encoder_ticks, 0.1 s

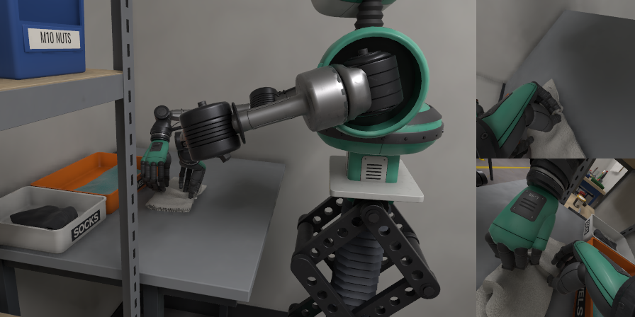R joints 63 17 -55 44 90 -82 -75, 548 -90 36, -14 -1 -99, -6 100 0, 24, tips 15 29 124, 21 68 125, 4 68 125, -12 64 122, -28 66 110. L joints 74 19 -98 84 80 -37 -26, 455 -95 19, 14 1 -99, -5 100 1, 3, tips 11 -37 124, 17 -55 124, 2 -55 126, -13 -51 122, -28 -51 110. Torso joints 308. Base. Camera 106 942 470, 20 -94 -29, -97 -22 5
2763,2236,1418,2548,3076,1119,1190,24,15,29,124,21,68,125,4,68,125,-12,64,122,-28,66,110,2894,2267,934,3006,2963,1622,1756,3,11,-37,124,17,-55,124,2,-55,126,-13,-51,122,-28,-51,110,308,0,0,2048

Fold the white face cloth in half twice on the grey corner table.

2766,2229,1418,2543,3074,1119,1193,48,15,14,124,21,80,125,4,80,125,-12,76,122,-28,81,110,2893,2266,933,3002,2964,1621,1754,0,20,-74,104,20,-38,116,5,-43,120,-13,-50,121,-28,-52,110,308,0,0,2048
